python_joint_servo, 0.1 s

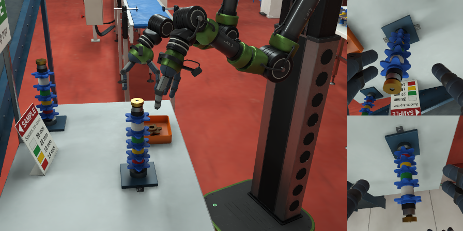R joints -11 3 109 -3 -61 -129, 584 -64 257, 26 51 -82, -89 45 0, 94, tips 0 -56 145, 12 55 146, -12 55 146. L joints -6 19 106 -21 -89 -134, 621 180 323, 13 -17 -98, 75 66 -1, 69, tips 0 44 145, 12 -42 146, -12 -43 146. Torso joints 740. Base. Camera 1108 1103 809, -44 -77 -46, -88 48 3
right.servo_j([-0.191, 0.049, 1.900, -0.051, -1.056, -2.249])
right.gripper.move(0.094)
right.move_thumb(0.000, -0.056, 0.145)
right.move_index(0.012, 0.055, 0.146)
right.move_middle(-0.012, 0.055, 0.146)
left.servo_j([-0.107, 0.324, 1.853, -0.362, -1.548, -2.342])
left.gripper.move(0.069)
left.move_thumb(0.000, 0.044, 0.145)
left.move_index(0.012, -0.042, 0.146)
left.move_middle(-0.012, -0.043, 0.146)
torso.move(0.740)
base.move(0.000, 0.000, 0.000)

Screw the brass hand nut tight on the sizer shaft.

right.servo_j([-0.190, 0.051, 1.897, -0.052, -1.055, -2.249])
left.servo_j([0.035, 0.220, 1.983, -0.159, -1.460, -2.478])
left.gripper.move(0.070)
left.move_index(0.012, -0.043, 0.146)
